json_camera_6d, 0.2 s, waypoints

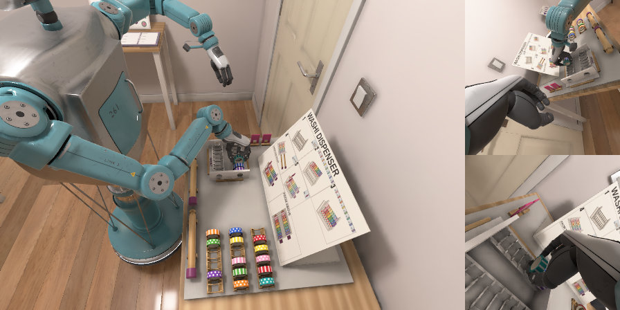R 25 16 887, -1 81 59, 100 -5 8, 22, tips 15 22 124, 16 72 125, 6 45 62. L -38 -307 950, 14 61 78, -64 -55 54, 16, tips 16 -31 124, 24 -62 125, 6 -62 125. Base. Camera 760, 4 -63 -78
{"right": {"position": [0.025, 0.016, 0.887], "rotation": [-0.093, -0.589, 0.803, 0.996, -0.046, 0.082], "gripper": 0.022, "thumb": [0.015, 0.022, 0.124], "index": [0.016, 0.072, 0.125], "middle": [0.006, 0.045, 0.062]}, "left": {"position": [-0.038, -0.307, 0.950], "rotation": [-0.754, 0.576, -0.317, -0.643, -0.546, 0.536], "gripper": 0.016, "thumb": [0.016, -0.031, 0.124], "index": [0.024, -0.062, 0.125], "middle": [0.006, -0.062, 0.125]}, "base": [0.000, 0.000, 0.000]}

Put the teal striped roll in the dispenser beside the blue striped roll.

{"right": {"position": [0.025, 0.020, 0.889], "rotation": [-0.093, -0.579, 0.810, 0.996, -0.047, 0.080], "gripper": 0.006, "thumb": [0.016, 0.034, 0.122], "index": [0.016, 0.060, 0.123], "middle": [0.006, 0.045, 0.062]}, "left": {"position": [-0.038, -0.307, 0.950], "rotation": [-0.753, 0.576, -0.317, -0.643, -0.546, 0.536], "gripper": 0.016, "thumb": [0.015, -0.031, 0.124], "index": [0.024, -0.063, 0.125], "middle": [0.006, -0.062, 0.126]}, "base": [0.000, 0.000, 0.000]}
